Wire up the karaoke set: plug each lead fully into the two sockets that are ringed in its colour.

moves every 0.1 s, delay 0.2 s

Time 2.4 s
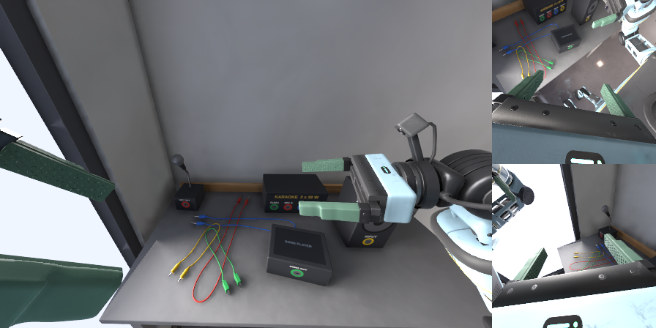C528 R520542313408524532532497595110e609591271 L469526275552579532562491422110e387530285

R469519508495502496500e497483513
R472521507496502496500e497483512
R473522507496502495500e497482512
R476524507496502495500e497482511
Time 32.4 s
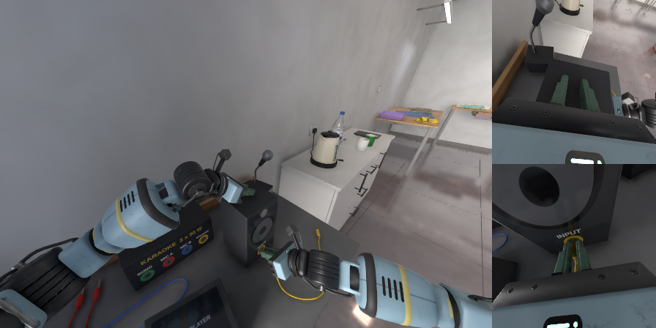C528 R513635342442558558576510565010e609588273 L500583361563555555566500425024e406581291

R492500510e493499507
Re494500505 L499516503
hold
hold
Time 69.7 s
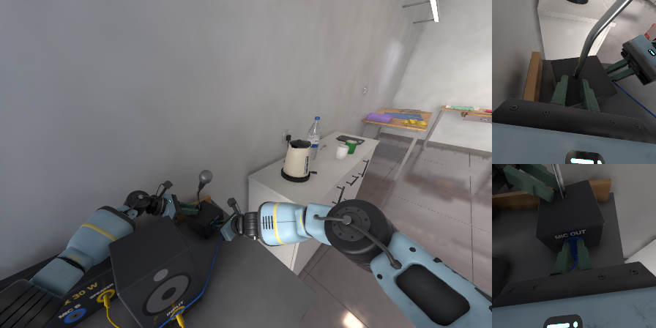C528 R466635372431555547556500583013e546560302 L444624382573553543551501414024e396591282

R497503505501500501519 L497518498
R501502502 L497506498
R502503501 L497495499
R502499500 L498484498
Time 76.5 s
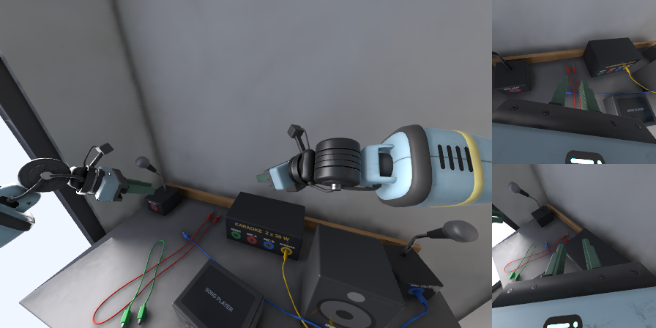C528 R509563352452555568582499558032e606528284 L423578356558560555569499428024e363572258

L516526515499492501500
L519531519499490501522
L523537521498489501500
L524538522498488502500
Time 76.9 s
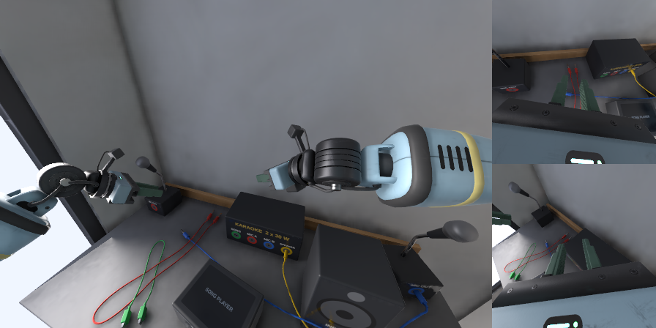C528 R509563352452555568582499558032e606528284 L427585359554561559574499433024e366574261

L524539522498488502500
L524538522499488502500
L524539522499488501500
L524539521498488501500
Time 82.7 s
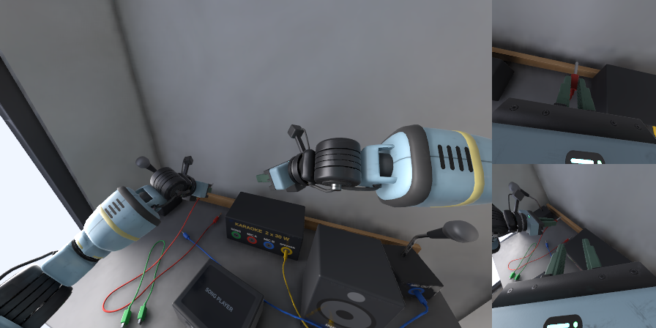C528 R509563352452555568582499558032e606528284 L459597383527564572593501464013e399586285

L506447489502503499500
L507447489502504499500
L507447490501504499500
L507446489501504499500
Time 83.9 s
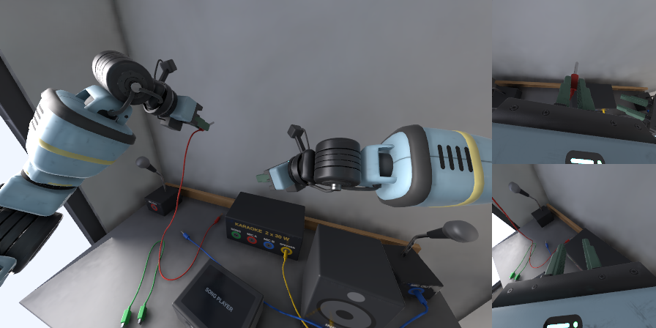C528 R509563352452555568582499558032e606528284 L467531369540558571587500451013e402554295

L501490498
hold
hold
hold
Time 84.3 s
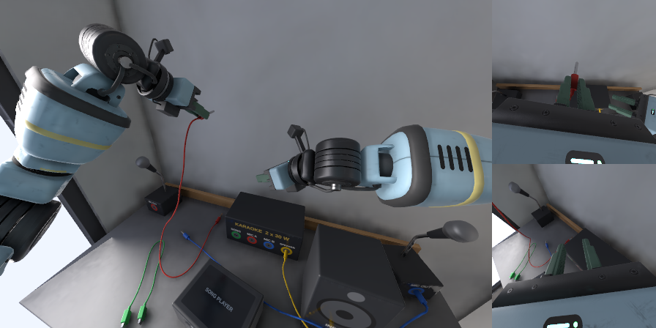C528 R509563352452555568582499558032e606528284 L467524368541557571586500450013e403548296

hold
hold
hold
hold
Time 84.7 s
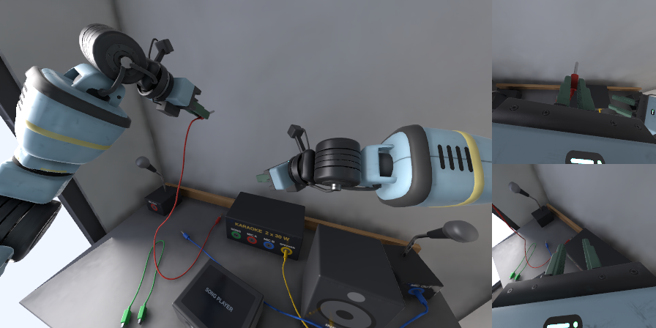C528 R509563352452555568582499558032e606528284 L468524368541557571587500450013e404548296

hold
hold
hold
hold
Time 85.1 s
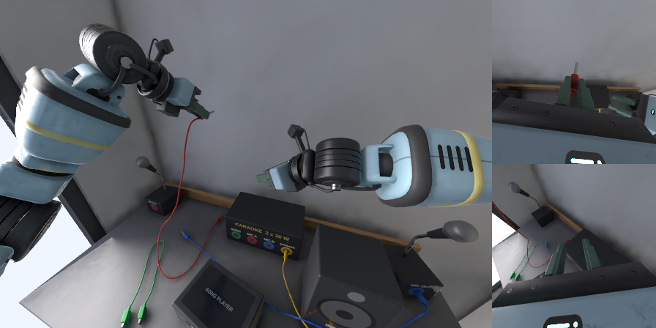C528 R509563352452555568582499558032e606528284 L467524368541557571587500450013e403548296

B501503502
B504508507
B508513513
B511519518
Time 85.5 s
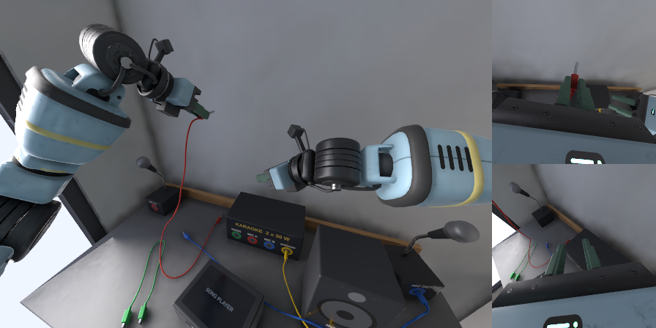C528 R509562352452555568582499558032e606528284 L467524368541557571587500450013e403548296

L498501502500501500500 B513524522
B515529525
B516532529
B517534531
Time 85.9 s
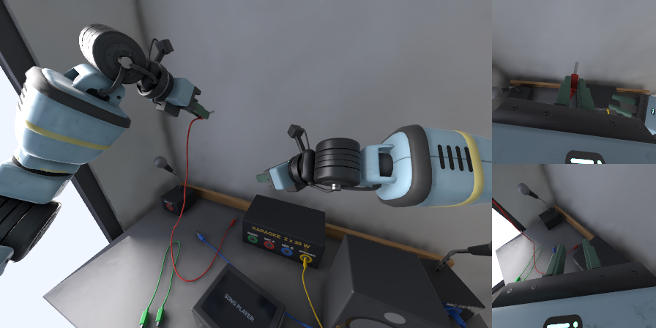C528 R509563352452555568581499558032e608528282 L467524368541557571586500449013e406548296

L499500500 B518536533
B519537534
B519536533
B518535532
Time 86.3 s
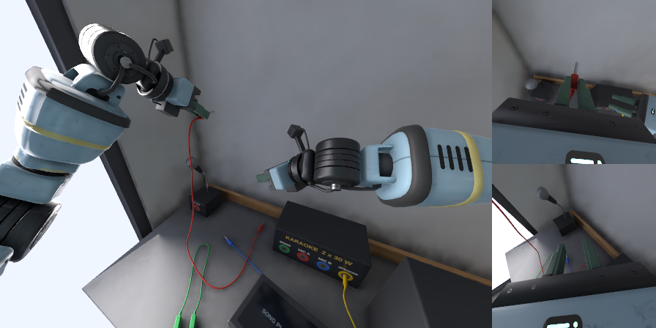C528 R509563352452555568581499558032e608528281 L467524368541557571586500449013e406548296

B517532529
B515529527
B513525523
B510520519
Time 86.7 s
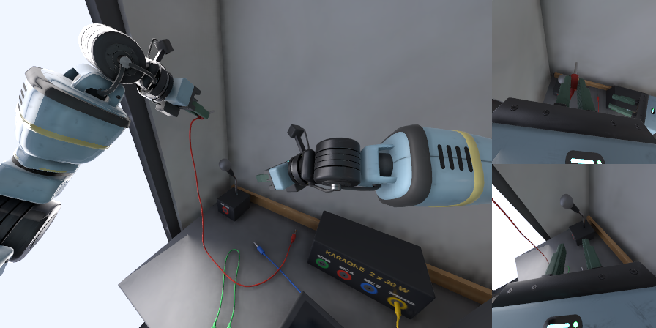C529 R510563352452555568582499558032e608528282 L467524368542557571586500449013e406548296

B508515513
B505509508
hold
hold
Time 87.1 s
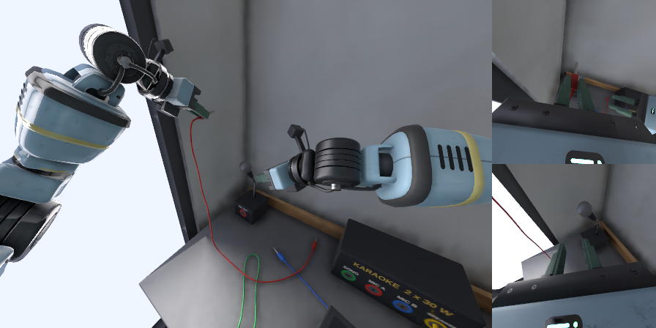C529 R510563352452555568582499558032e607528283 L467524368542557570586500449013e405548296

hold
hold
hold
hold
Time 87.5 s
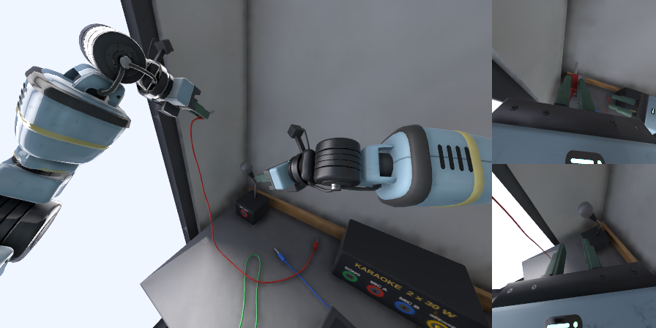C528 R509562352452555568582499558032e605528284 L467524368541557571586500449013e403548296

hold
hold
hold
hold
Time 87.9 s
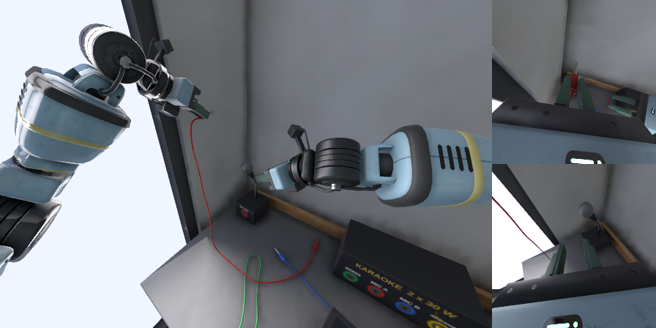C528 R509563352452555568582499558032e606528284 L467524368542557571586500449013e403548296

hold
hold
hold
hold
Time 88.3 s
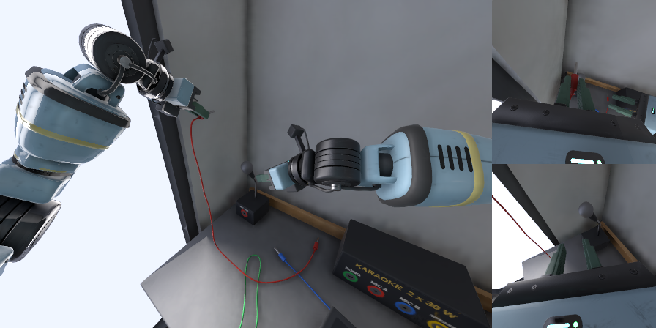C528 R509563352452555568582499558032e606528284 L467524368542557571586500449013e403548296

hold
L498508493
L497518486
L494528479
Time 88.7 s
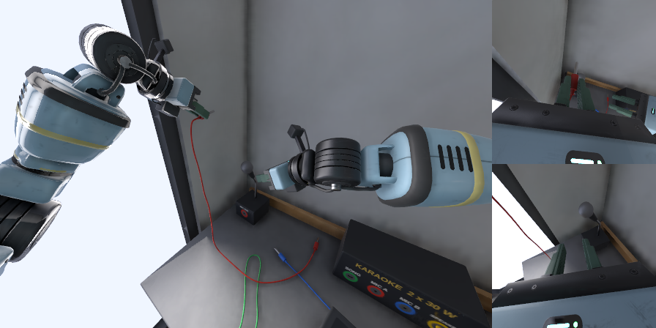C528 R509563352452555568582499558032e606528284 L467524368542557571586500449013e403548296

L493533474
L493538471499501501500
L493541469
L492543470498502501500
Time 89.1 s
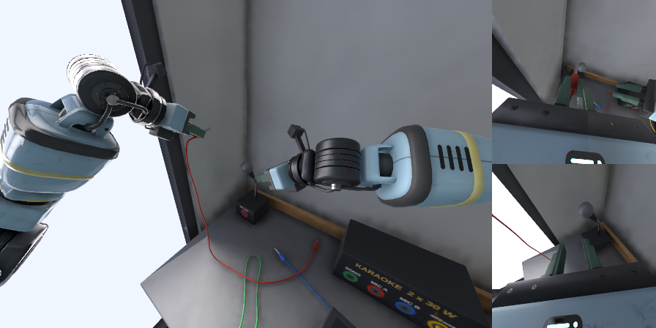C528 R509563352452555568581499558032e606528284 L465537358542557571586500449013e396558292

R500501501 L492545472498503501500
R500507507500501500500 L493547477497505501500
R501515514500502500492 L496550483497506502500
R502523522500502500500 L500552494497505503500
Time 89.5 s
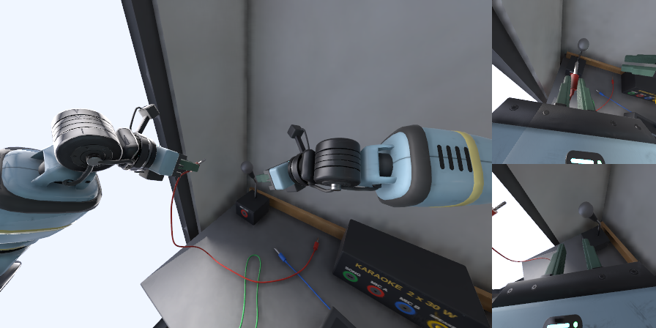C528 R510563353452555568582499558032e606529284 L462556345543559568584500446013e385570283

R503529528499503500500 L505552504497505502500
R504534532499503500500e488516511 L509551512497504502500
R503536534500503500500 L511549516498503501500
R503536534500504500500 L512547519499502501500
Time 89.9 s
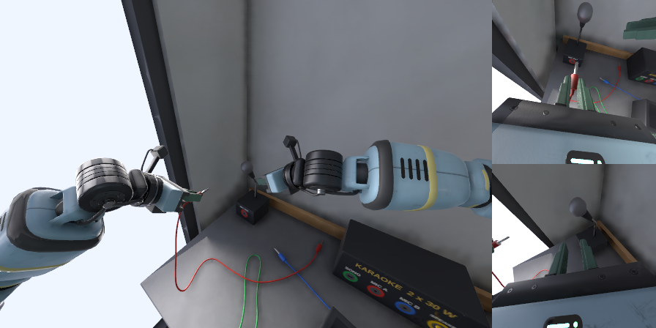C528 R510574363455556570584500555024e603534288 L462578343547564561580500439013e381581275

R504536534499504500500 L513546521499502501500
R504535534500504500500e481519511 L514546522
R503536534500504500500 L515546523
R503536534500504500500 L515545523500501500500
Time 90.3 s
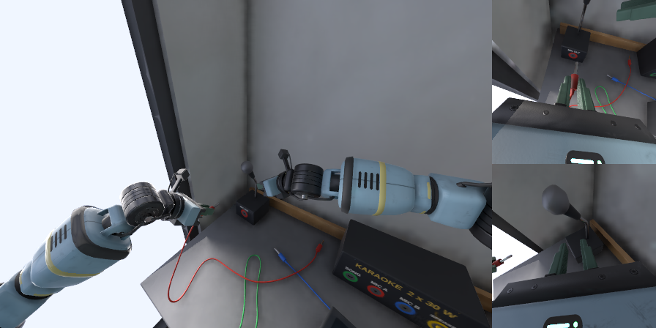C528 R512589378459557571587500550024e596543293 L468598352548566558577500437013e386589274

R503536534500503500500 L515543524
R503536531499503500500 L516542524500500501500
R502534527499503500500e471518507 L516539523
R502531521500503500500e474516505 L514533520500500500500
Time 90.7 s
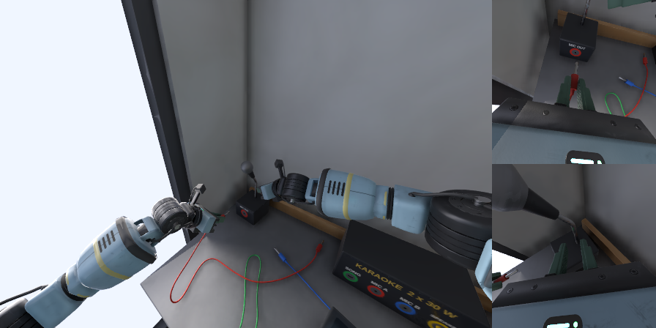C528 R514605392463557573589500546024e586552297 L475618362548566557577500436013e395596275

R501528515 L511527518
R501522508 L510518515
R500516504 L508512511500500500500
R500509501 L505506506
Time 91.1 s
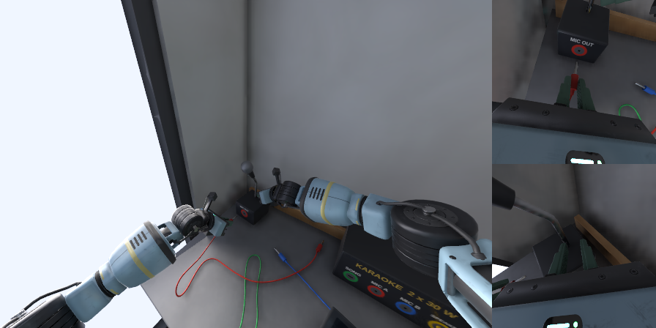C528 R515618400465557574590500543024e574559299 L480631370548566557576500435013e405600278

R499503500
hold
hold
hold
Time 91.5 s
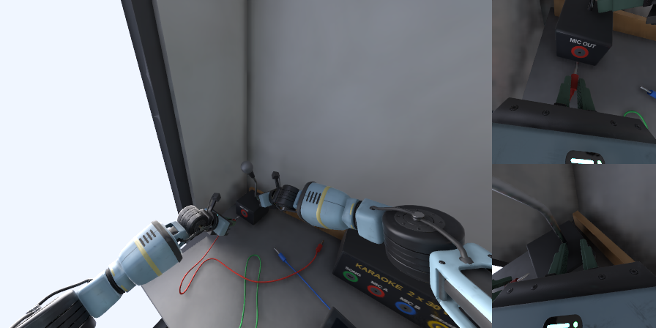C528 R515622401465557574590500543024e572563299 L482634372548566557576500435013e409600280

hold
R501499500
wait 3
R500502500
R500507500
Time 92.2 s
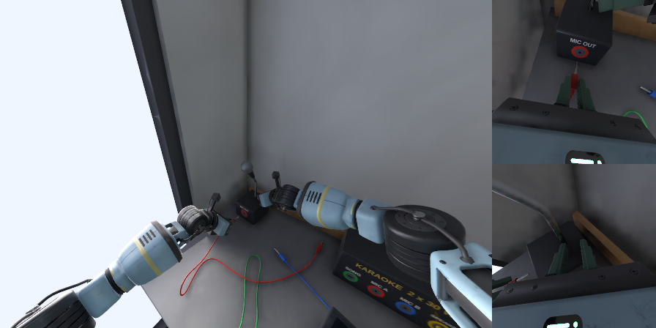C528 R515621401465557574591500543024e572562299 L482633372548566557576500435013e409600280

R499510500
R499510500
R501514499
R502517499
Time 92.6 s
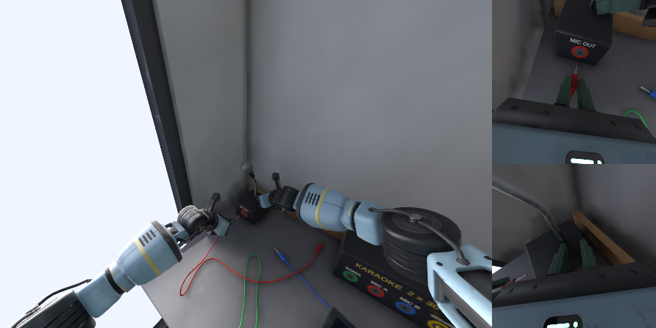C528 R514623401465556575590500543024e571564299 L482633372548566557576500435013e409600280

R502519499 L500501501
hold
hold
hold
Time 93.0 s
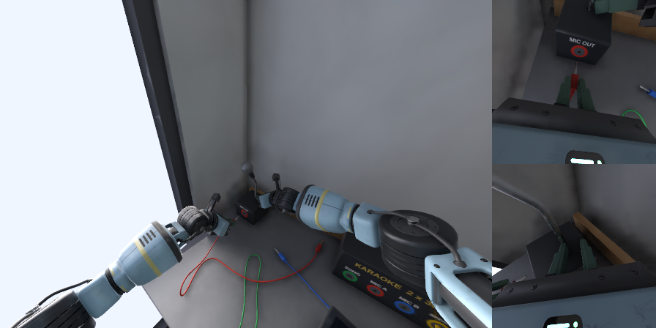C528 R514623402464554576590501543024e571565300 L482634373548566557576500435013e409600281

hold
R502520497 L505500508500501500500
R502522497 L510500513500502500500
R502524497 L511500514
R502525496 L509500512499501500500
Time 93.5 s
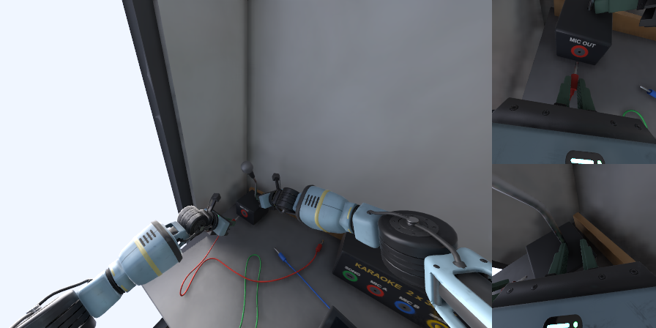C528 R514623403464554576590501543024e571566300 L483633373548566557576500435013e410600281

L507503509499501500500
R502526496 L504505507
R503526496 L503506505
L503505505
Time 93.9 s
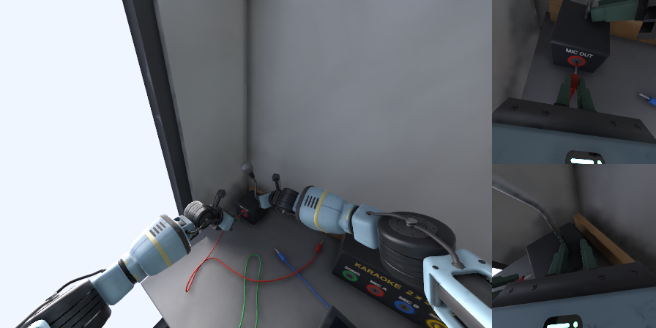C528 R514623403463553576590501543024e571566300 L487634378550567556575500434013e415597285

L503504505
L504502506
L504502507
L505501506
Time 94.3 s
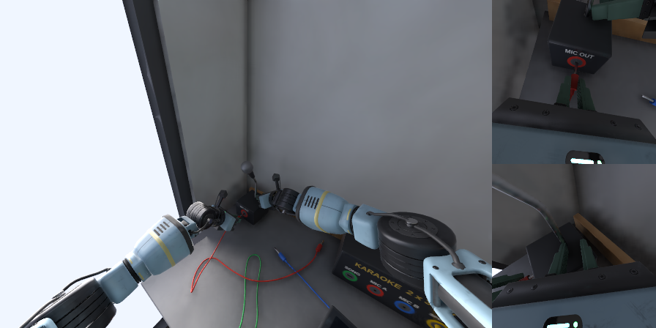C528 R514623403463553576590501543024e571567300 L488635379550567556575500433013e417597286

L503501504
hold
hold
L504501506
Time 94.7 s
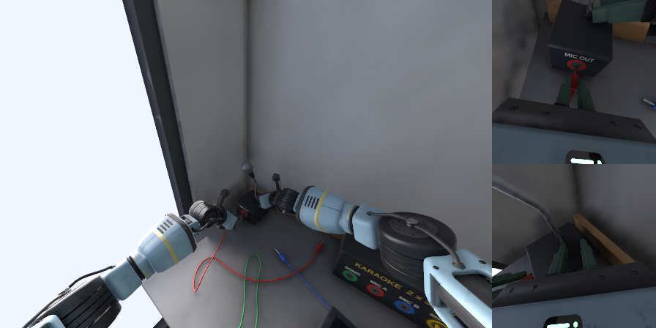C528 R514623403463553576590501543024e571567300 L489635380549567556575500434013e419597286

L508501510
L509501511
R503527496 L510501511
L510501511
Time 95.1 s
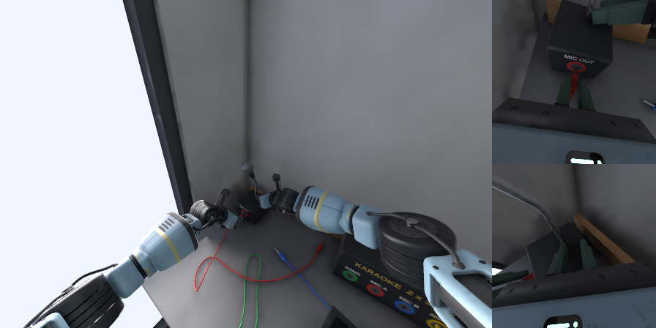C528 R514623403463553576590501543024e571567300 L490635382549567556575500434013e421596288

L511502513
R503528497 L512502514
L511502513
R503529496 L509502510
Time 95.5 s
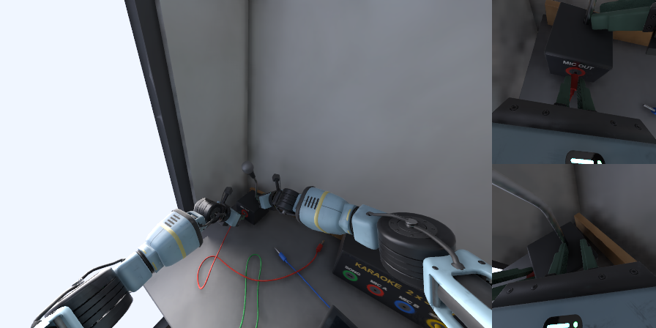C528 R515623403463553577590501543024e571567300 L492635384549568555575500434013e426594290

hold
hold
R504517497 L504501505501500499519
R504506497 L501501501
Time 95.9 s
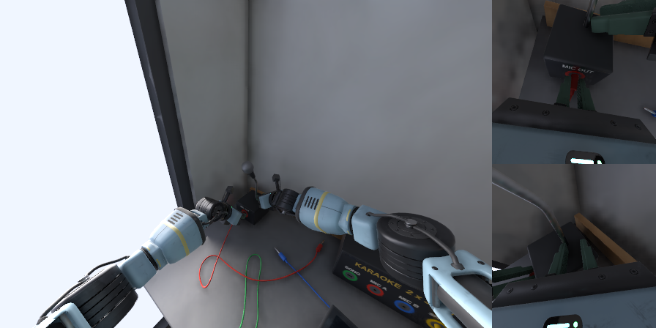C528 R514623403463553577590501543024e571567301 L493635386549568555575500434013e427593291

R504495497 L500502500501500499500
R503483495e508482501 L496501498
R504468492499501499500e516475500 L495490495
R511462487 L493482493
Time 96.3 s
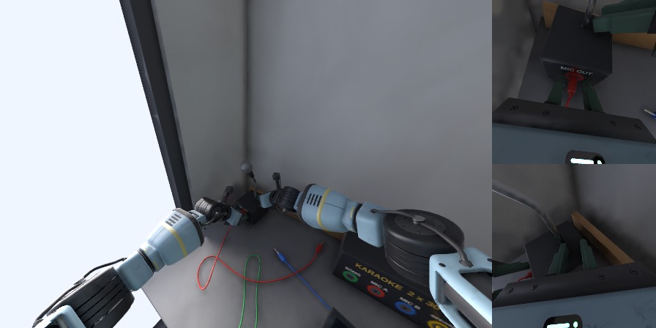C529 R515622400465556575591501542024e573564298 L492635383549567555575500433032e425594288

R517464481499501499500 L490476489500499500500
R520461478499501499500 L487469485501498499500
R521463474499502499500 L481470477501497499500
R522463473499502499500e535474484 L476473472502495499500
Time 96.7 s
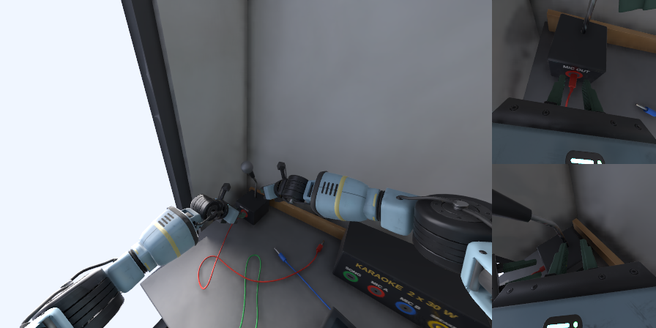C529 R519607396466557575591500541024e584554297 L490628381549567556575500434032e419594287

R521465475e530474484 L475477471502495498500
R520467477499501500500e527476483 L476480472502495498500
R517473480499502500500e522484485 L479483476501495499500
R515476483 L483486480501496499500
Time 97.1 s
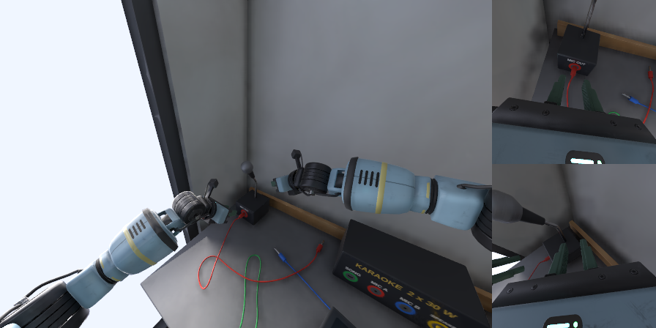C528 R528590385469558575592499539024e599543291 L481615370547564561579500439032e404596281

R511483487499501499500 L487490485501497499500
R508487491 L491493489
R504494495 L495497494500499500500
hold
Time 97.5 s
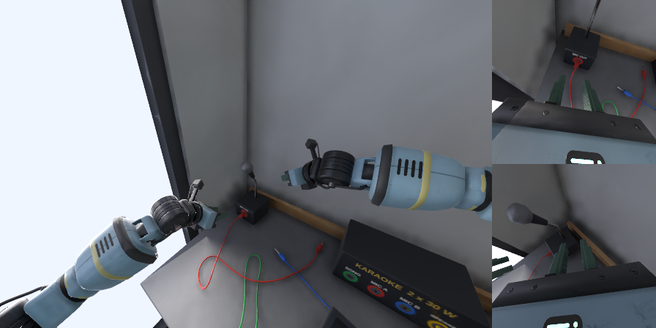C528 R534580377470559575593499537024e607537285 L473609361544562565583500444032e395597275

hold
hold
hold
hold
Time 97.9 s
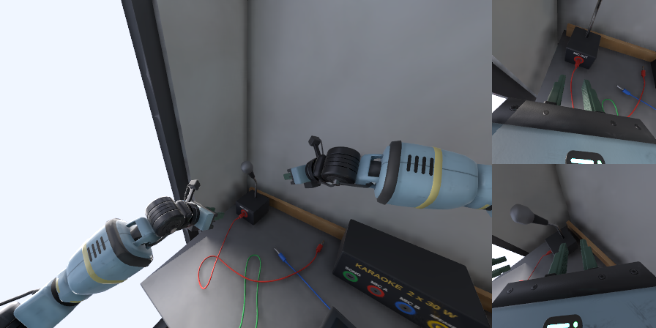C528 R535578376471560575593499537024e608536284 L472608359544562566583500445032e393597274

hold
R500502500
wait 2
L500500500
hold
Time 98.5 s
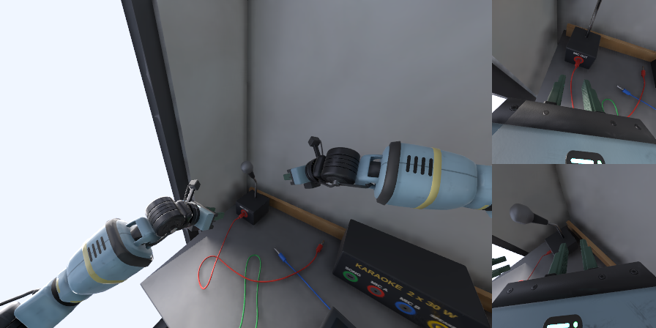C528 R535578376471560575593499537024e608536284 L472608359544562566583500445032e393597274

B499498498
B497494492
B493487484
B489481476
B485475469
B483471464
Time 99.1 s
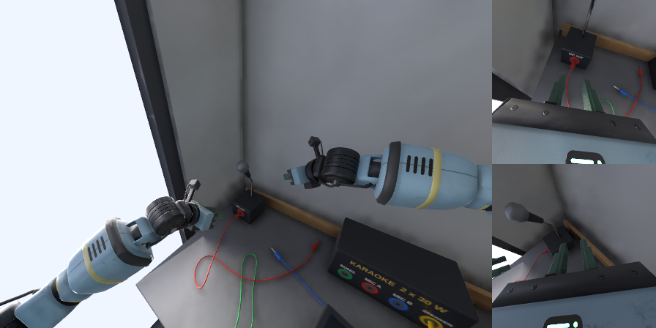C529 R536578376471560575593499537024e609536284 L472608359544562565583500444032e394596274

B481468460
R500500500 B480467458
B480467457
B481468459
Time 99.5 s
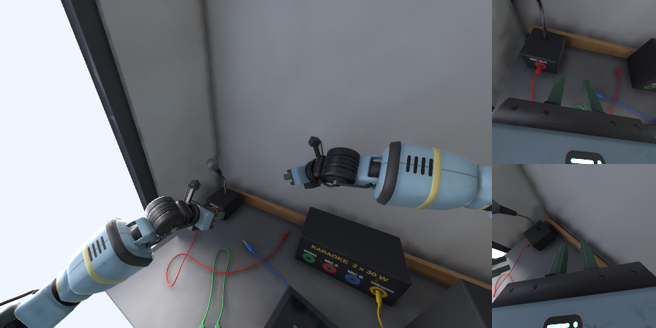C528 R535578376471560575593499537024e608536284 L472608359544562566583500445032e393597274

B483470462
B485475467
B488480473
B492486482
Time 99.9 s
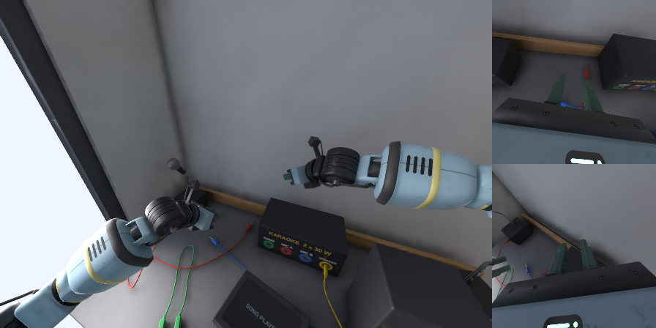C528 R535578376470559575593499537024e608537284 L472608359543562566583500445032e393597274

B496491490
hold
hold
hold
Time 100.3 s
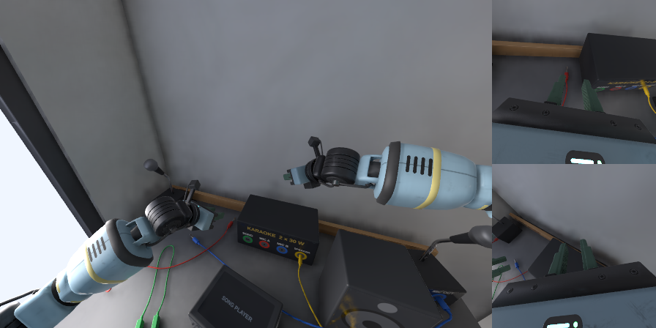C528 R535578376470559575593499537024e608537285 L472608359543562566583500445032e393597274

hold
hold
hold
hold
